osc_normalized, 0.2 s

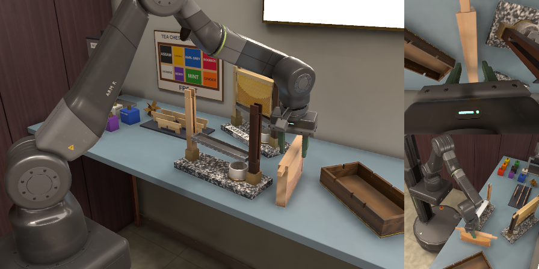R 603 -314 120, 25 5 -97, -18 98 0, 49. Camera -254 -661 563, 73 56 -40, 60 -80 -2

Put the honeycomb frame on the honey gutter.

[0.002, -0.001, 0.000, 0.000, 0.000, 0.000, 0.84]
